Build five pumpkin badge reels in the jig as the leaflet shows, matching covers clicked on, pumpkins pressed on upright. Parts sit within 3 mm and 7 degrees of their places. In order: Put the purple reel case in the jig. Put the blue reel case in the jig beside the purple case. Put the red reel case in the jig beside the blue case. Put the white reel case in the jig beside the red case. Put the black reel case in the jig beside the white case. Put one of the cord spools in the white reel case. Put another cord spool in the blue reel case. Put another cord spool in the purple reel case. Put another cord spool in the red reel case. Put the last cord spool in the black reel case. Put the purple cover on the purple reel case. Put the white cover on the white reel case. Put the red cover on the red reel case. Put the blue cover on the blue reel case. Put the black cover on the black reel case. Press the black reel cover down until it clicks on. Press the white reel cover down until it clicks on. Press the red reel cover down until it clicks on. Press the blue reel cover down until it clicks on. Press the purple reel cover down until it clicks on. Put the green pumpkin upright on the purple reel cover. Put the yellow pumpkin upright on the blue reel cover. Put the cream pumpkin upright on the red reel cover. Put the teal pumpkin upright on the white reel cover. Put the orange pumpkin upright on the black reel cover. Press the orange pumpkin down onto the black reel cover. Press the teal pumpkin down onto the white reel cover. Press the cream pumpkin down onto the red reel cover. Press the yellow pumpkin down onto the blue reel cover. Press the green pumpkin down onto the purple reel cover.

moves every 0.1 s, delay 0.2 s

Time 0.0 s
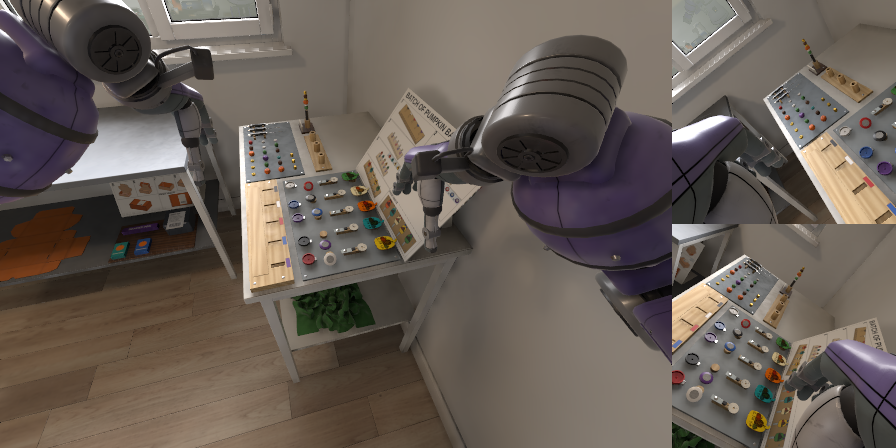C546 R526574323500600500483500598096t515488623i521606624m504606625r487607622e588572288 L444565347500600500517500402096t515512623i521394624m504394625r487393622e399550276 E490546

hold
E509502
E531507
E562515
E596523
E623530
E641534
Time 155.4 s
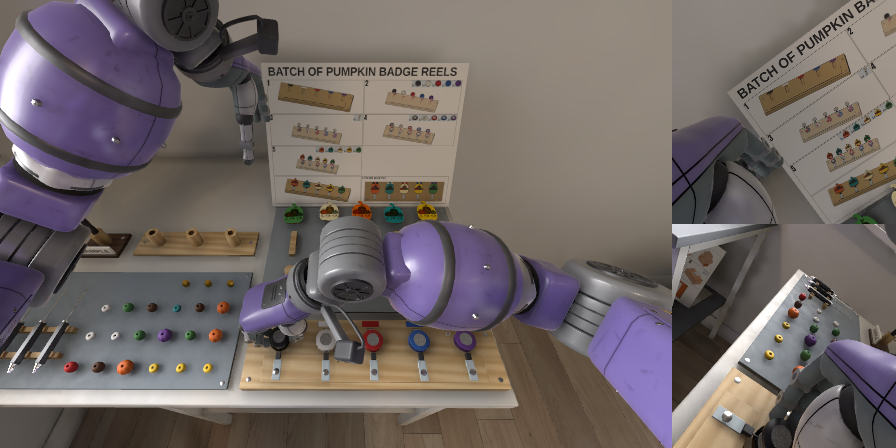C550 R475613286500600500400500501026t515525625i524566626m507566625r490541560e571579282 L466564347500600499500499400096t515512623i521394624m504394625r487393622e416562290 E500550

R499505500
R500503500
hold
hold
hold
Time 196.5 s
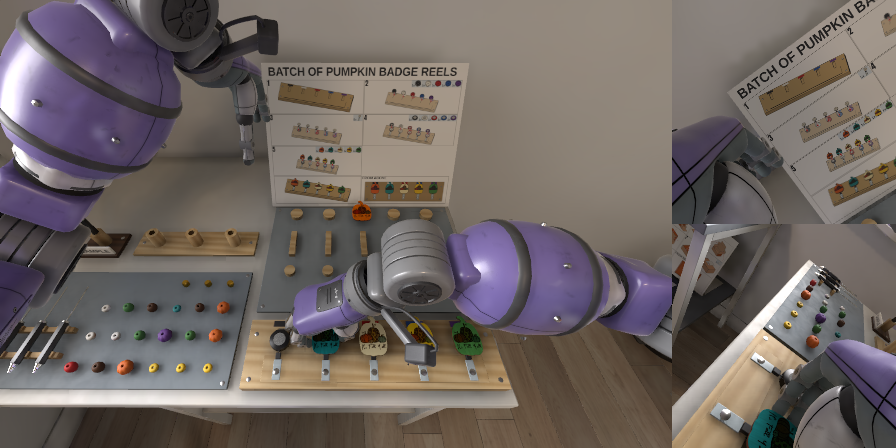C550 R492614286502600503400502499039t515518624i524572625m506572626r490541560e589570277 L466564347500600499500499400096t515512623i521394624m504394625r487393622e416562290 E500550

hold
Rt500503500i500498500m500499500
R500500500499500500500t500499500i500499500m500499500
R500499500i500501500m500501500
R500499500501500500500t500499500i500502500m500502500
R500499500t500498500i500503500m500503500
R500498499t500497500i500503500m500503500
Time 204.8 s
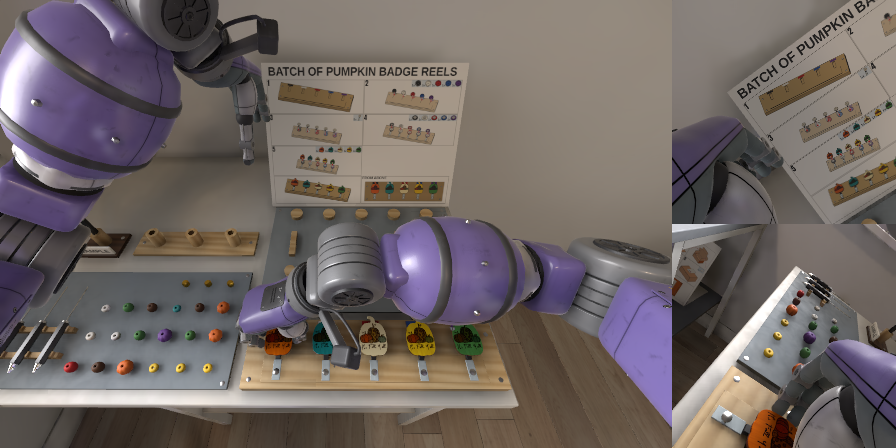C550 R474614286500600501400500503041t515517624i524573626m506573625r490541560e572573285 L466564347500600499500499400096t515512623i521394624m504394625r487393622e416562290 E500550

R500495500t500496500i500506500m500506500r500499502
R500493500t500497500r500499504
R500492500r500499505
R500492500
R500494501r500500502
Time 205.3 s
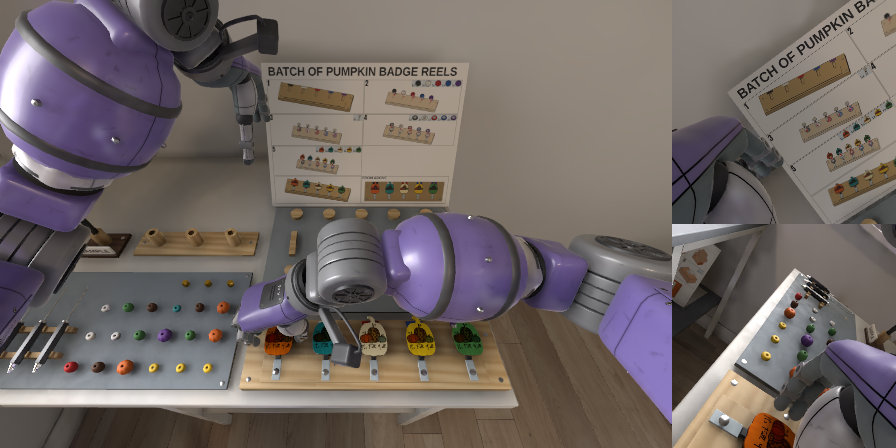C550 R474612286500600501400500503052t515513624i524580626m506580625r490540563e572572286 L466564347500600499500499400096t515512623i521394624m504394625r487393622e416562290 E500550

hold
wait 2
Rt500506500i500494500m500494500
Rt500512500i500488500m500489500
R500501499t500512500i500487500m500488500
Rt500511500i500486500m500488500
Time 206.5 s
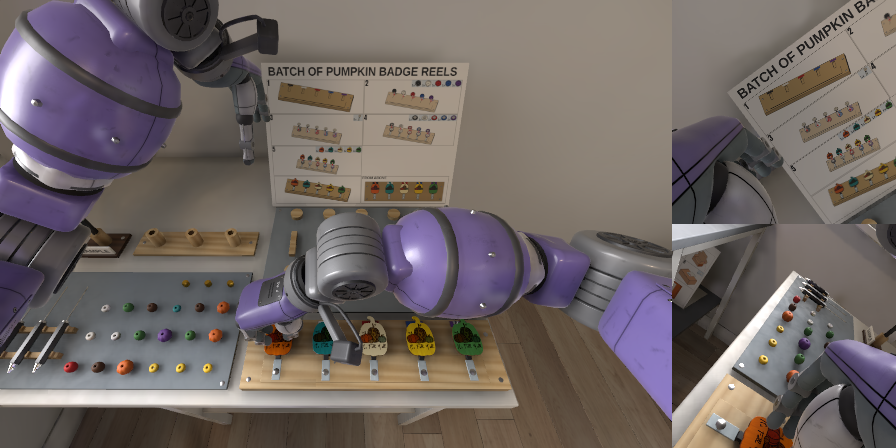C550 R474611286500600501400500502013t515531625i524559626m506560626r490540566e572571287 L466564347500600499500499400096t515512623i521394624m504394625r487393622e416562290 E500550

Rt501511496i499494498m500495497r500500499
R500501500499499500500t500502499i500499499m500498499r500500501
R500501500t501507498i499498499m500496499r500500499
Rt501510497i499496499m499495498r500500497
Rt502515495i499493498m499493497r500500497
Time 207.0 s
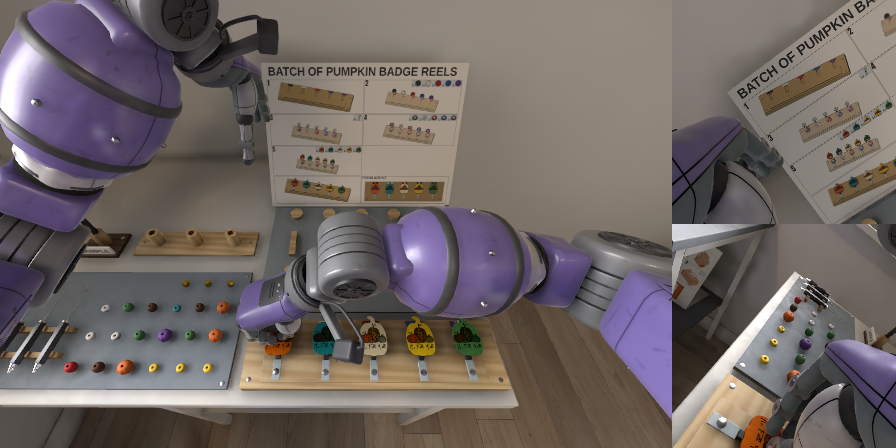C550 R474611286500600501400500501000t515540622i523553624m506555624r490540565e572571287 L466564347500600499500499400096t515512623i521394624m504394625r487393622e416562290 E500550

Rt501510496i499495498m499496498r500500497
R501501500t499492503i501504501m501505502r500500503
R500504500
R500507500
R500510500t500497501m500502501
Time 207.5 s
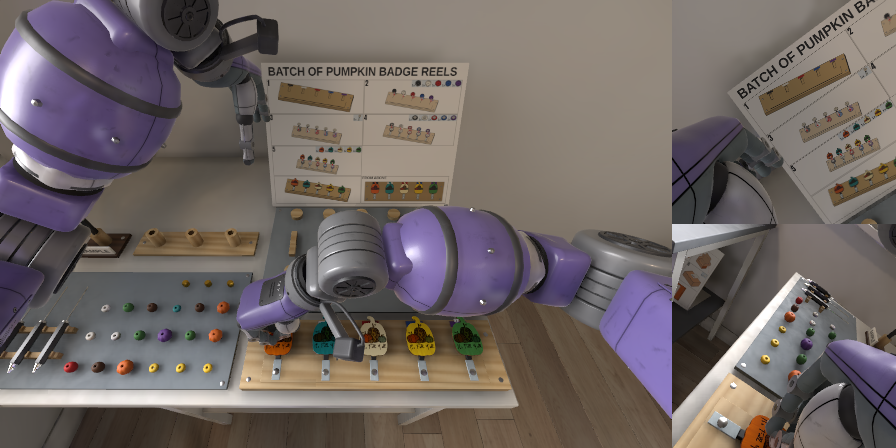C550 R474611286500600500400500501000t516544622i523554624m506552623r490540563e572571286 L466564347500600499500499400096t515512623i521394624m504394625r487393622e416562290 E500550

R501511500
R501513500i500501501
R501512500
R501505500i500502501
R504499500m500501501
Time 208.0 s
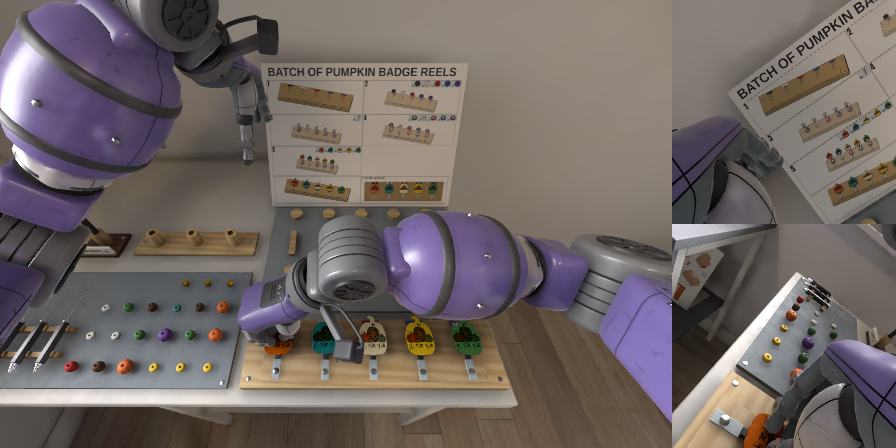C550 R474612286499600501400499501004t515537624i524556625m506556625r490540566e572572286 L466564347500600499500499400096t515512623i521394624m504394625r487393622e416562290 E500550

R519496501
R535494501500500500500
R544496500
R542500500i500499500
R525504500
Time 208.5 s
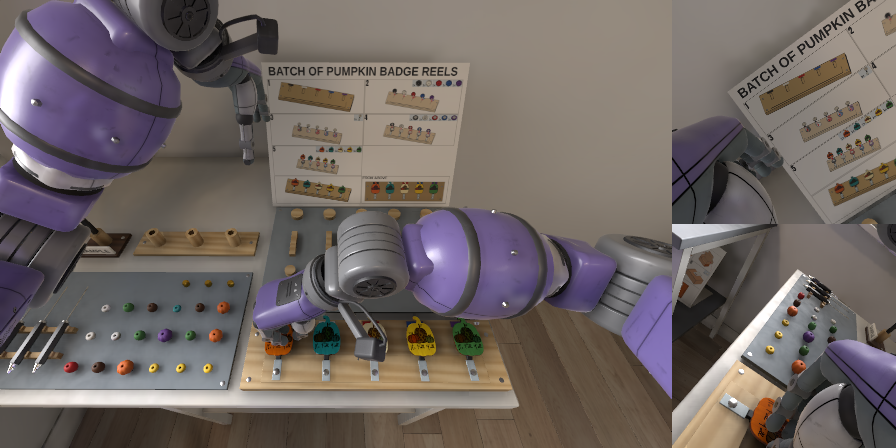C550 R482611286500600500400500501005t515537624i524557626m506557626r490540566e580570284 L466564347500600499500499400096t515512623i521394624m504394625r487393622e416562290 E500550

R509507500
R501511500e500500500
R500512500e499501500
R501513500i500501500e498504498
R501512501i500502500m500501500
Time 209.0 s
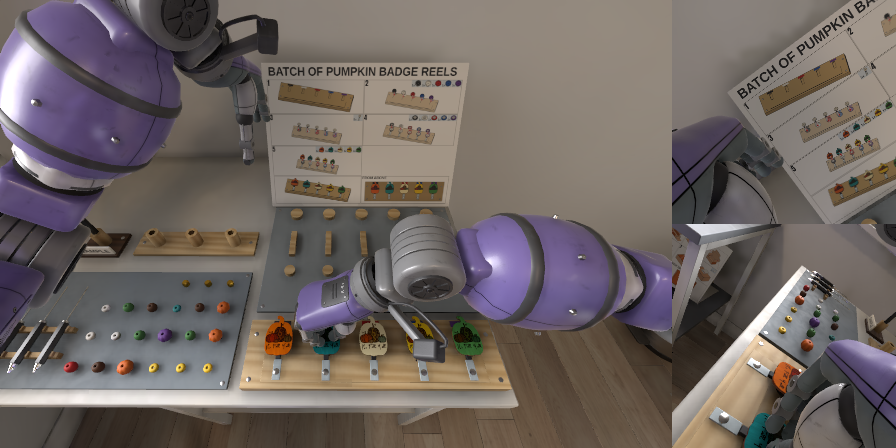C550 R493612286499600500400499501005t515536624i524556625m506557625r490540566e591567278 L466564347500600499500499400096t515512623i521394624m504394625r487393622e416562290 E500550

R501506501
R504499501t500502500
R518496500
R534494499
R542497498t500499500
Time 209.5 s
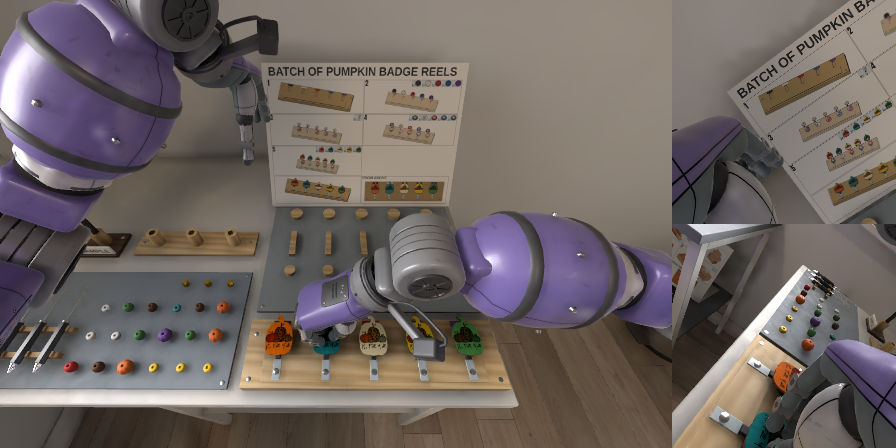C550 R494612286500600500400500501005t515537624i524557625m506557625r490540566e591566278 L466564347500600499500499400096t515512623i521394624m504394625r487393622e416562290 E500550

R540500499t500499500
R526504500
R509507500
R501511500
R500512500
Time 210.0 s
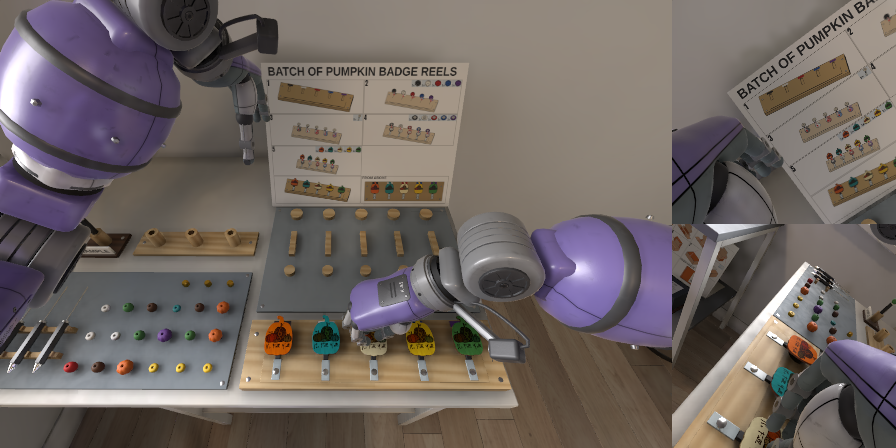C550 R511611286499600501400499501005t515537624i524557625m506557625r490540566e606559265 L466564347500600499500499400096t515512623i521394624m504394625r487393622e416562290 E500550

R501513500
R501512501
R501505501
R504499500t500502500
R518496500i501500501
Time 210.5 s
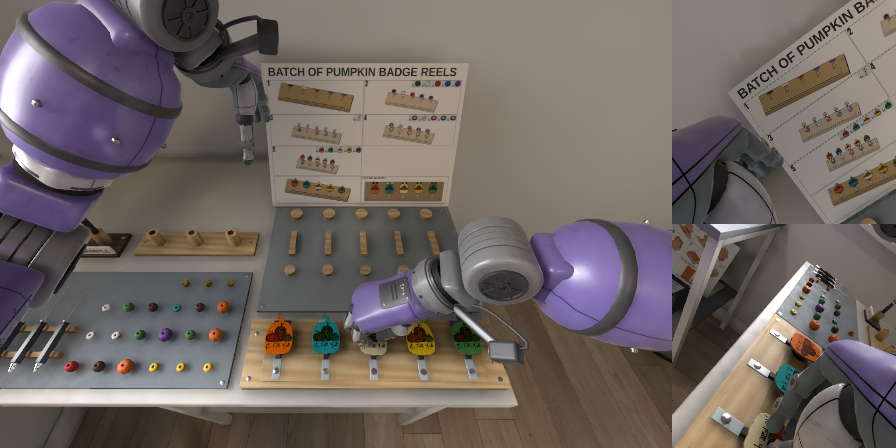C550 R511612286499600501400499501006t515536624i523556625m506556625r490540566e606560265 L466564347500600499500499400096t515512623i521394624m504394625r487393622e416562290 E500550

R535494500
R543496500t500499500i500499500
R540500500t500499500
R526504500
R509507500
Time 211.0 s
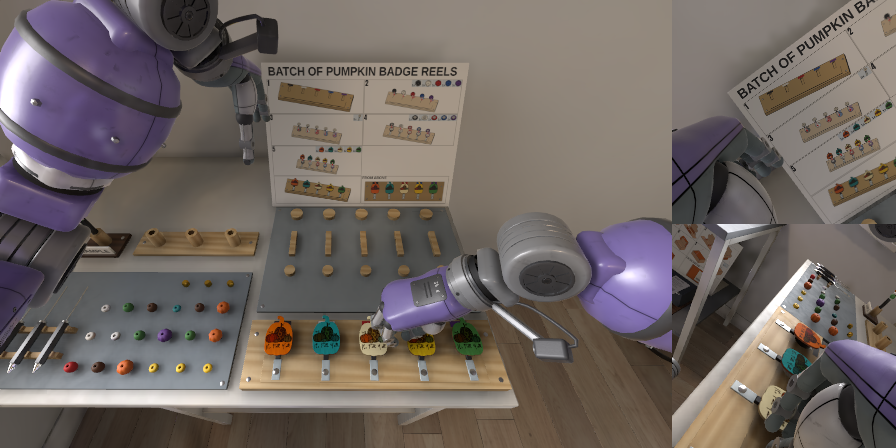C550 R523610285500600500400500501005t515537624i524557626m506557625r490540566e613553256 L466564347500600499500499400096t515512623i521394624m504394625r487393622e416562290 E500550

R501511501
R499512500
R500513500
R501512500t500502500i500502501
R501505501i500503501
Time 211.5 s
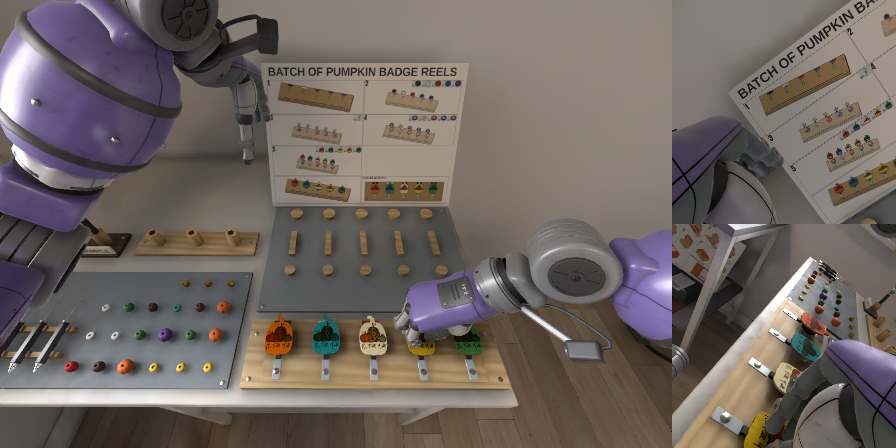C550 R530612286499600501400499501005t515535625i524555625m506557625r490540566e616550251 L466564347500600499500499400096t515512623i521394624m504394625r487393622e416562290 E500550

R504499501
R518496501i500503500
R534494500
R543496500i500499500
R540501500
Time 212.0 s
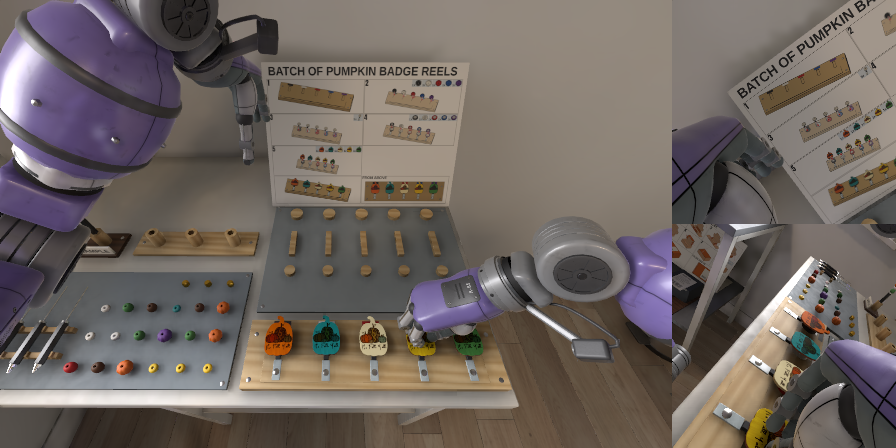C550 R533611285500600500400500501005t515537625i523558626m506557625r490540566e617549248 L466564347500600499500499400096t515512623i521394624m504394625r487393622e416562290 E500550

R526504501
R509507501
R501510500
R500512500
R500513500
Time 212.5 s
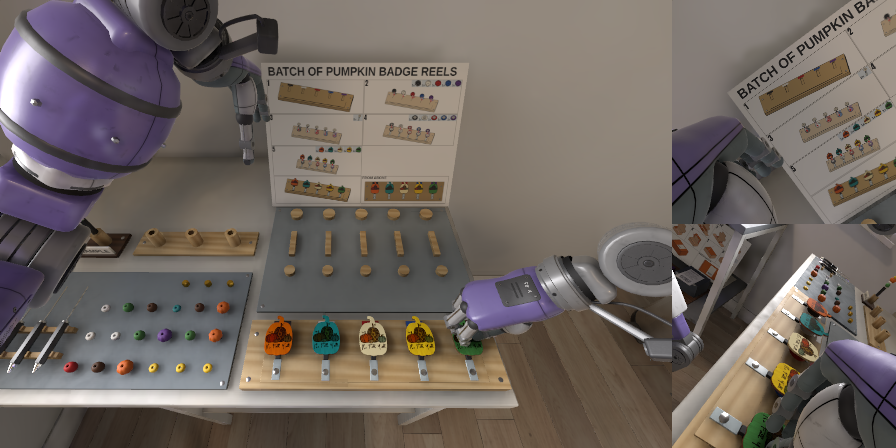C550 R549612286500600500400500501005t515537625i523557626m506557625r490540566e621541238 L466564347500600499500499400096t515512623i521394624m504394625r487393622e416562290 E500550

R501512500
R501506500i501502500
R501498500
R500489500
R499482500
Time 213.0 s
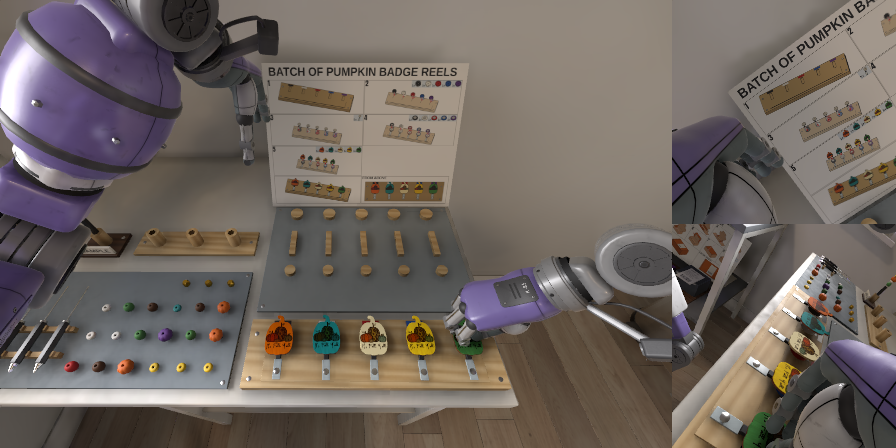C550 R549612286500600500400500501005t515537625i523556625m506557625r490540566e621542238 L466564347500600499500499400096t515512623i521394624m504394625r487393622e416562290 E500550

R500486499
Ri499499500
hold
hold
R509494509t500494500i500505500m500505500
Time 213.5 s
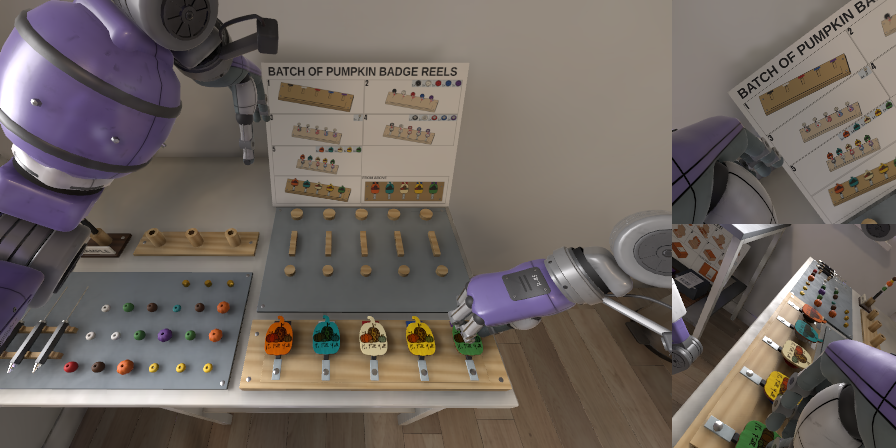C550 R549607285500600500400500501005t515537625i524557625m506557625r490540566e622539237 L466564347500600499500499400096t515512623i521394624m504394625r487393622e416561290 E500550

R520487517t500488500i500511500m500511500
R528483523t500484500i500516500m500516500
R529482525500499499500t500487500i500513500m500513500
R527483524
R521487518
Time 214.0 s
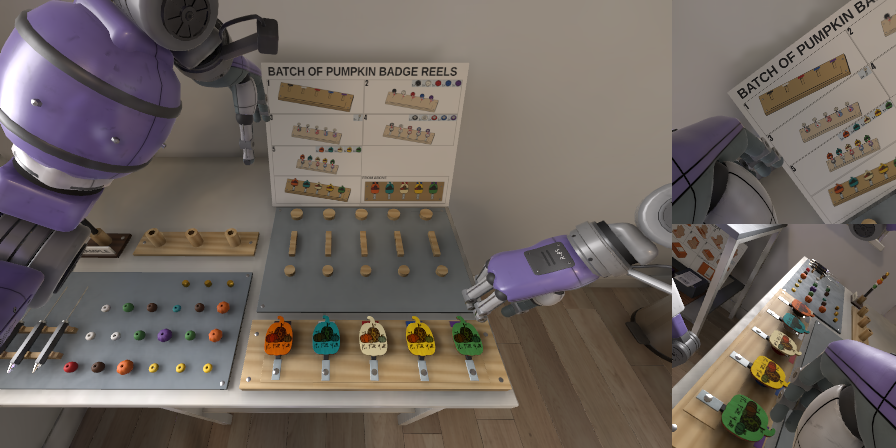C550 R558601293500600500400500501031t515524625i523570625m506570625r490540566e622538236 L466564347500600499500499400096t515512623i521394624m504394625r487393622e416562290 E500550

R513492511
hold
hold
hold
hold
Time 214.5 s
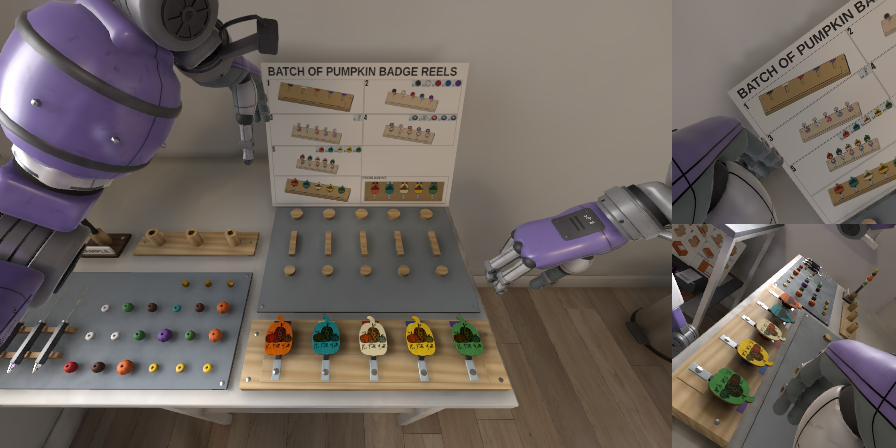C550 R565596299500600500400500500040t515519625i523574625m506575625r490540566e622538238 L466564347500600499500499400096t515512623i521394624m504394625r487393622e416562290 E500550

hold
hold
hold
hold
hold
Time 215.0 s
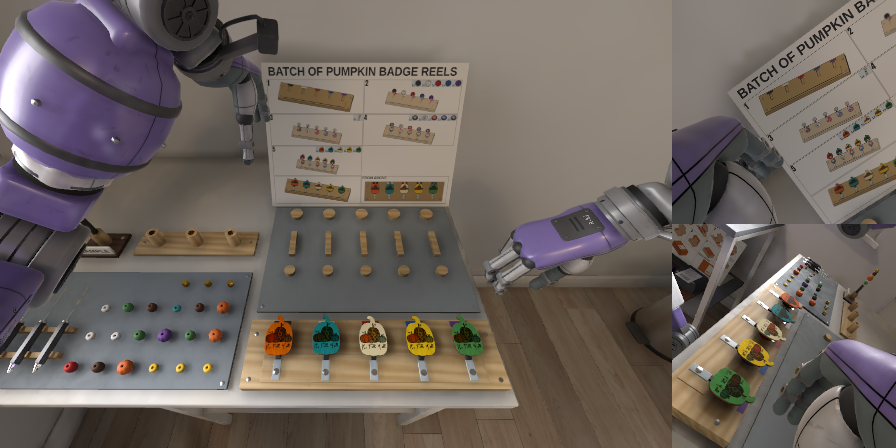C550 R565597299501600500400501500040t515519625i523574625m506575625r490540566e622538238 L466564347500600499500499400096t515512623i521394624m504394625r487393622e416562290 E500550

hold
hold
hold
hold
hold
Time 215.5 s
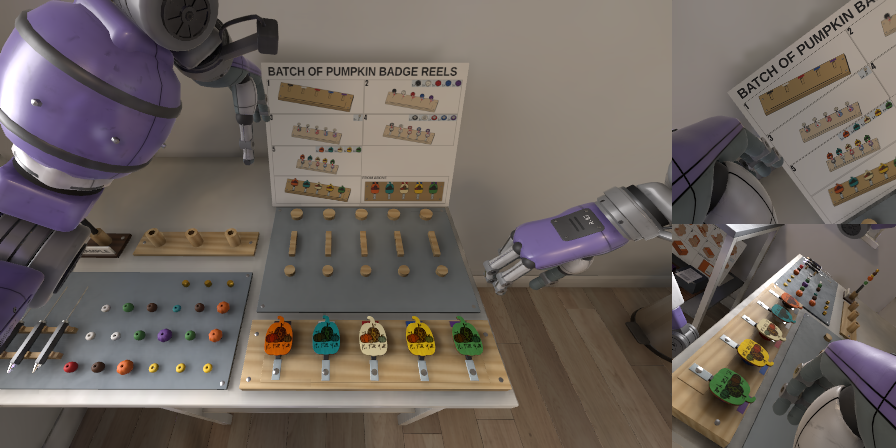C550 R565597299501600500400501500040t515519625i523574625m506575625r490540566e622538238 L466564347500600499500499400096t515512623i521394624m504394625r487393622e416562290 E500550

done
